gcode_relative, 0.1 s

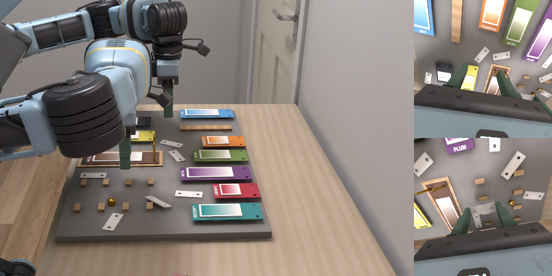R 433 -45 884, -1 -2 -100, -1 -100 2, 55. L 531 130 922, 1 -1 -100, -5 -100 1, 65. Base. Camera 473 -1041 1410, 12 89 -44, 99 -12 3

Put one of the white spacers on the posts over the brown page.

T1 G91 G1 X12.9 Y19.0 Z4.5 A0.2 B-0.2 C-0.5 S45.2
T2 G91 G1 X15.8 Y18.3 Z-2.0 A-0.1 B0.0 C0.2 S65.0
